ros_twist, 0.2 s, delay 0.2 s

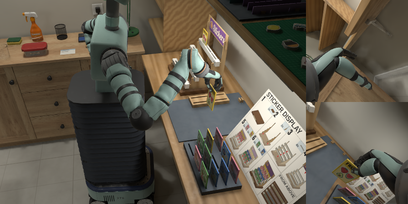R 462 -345 1109, 9 1 -100, 98 15 9, 0, tips 12 35 104, 18 48 106, 4 48 106. L 65 375 730, 47 33 -82, -67 -47 -57, 81, tips 13 10 103, 18 -89 104, 3 -90 105. Base. Camera 170 -1352 1844, 3 79 -62, 100 -5 -1

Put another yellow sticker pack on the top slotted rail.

right_twist: {linear: {x: 0.027, y: 0.235, z: 0.031}, angular: {x: 0.01, y: -0.03, z: 0.02}}
right_gripper: {position: 0.000}
right_thumb: {thumb_x: 0.000, thumb_y: 0.000, thumb_z: 0.000}
right_index: {index_x: 0.000, index_y: 0.000, index_z: 0.000}
right_middle: {middle_x: 0.000, middle_y: 0.000, middle_z: 0.000}
left_twist: {linear: {x: 0.000, y: 0.000, z: 0.000}, angular: {x: 0.00, y: 0.00, z: 0.00}}
left_gripper: {position: 0.081}
left_thumb: {thumb_x: 0.000, thumb_y: 0.000, thumb_z: 0.000}
left_index: {index_x: 0.000, index_y: 0.000, index_z: 0.000}
left_middle: {middle_x: 0.000, middle_y: 0.000, middle_z: 0.000}
cmd_vel: {linear: {x: 0.000, y: 0.000}, angular: {z: 0.00}}
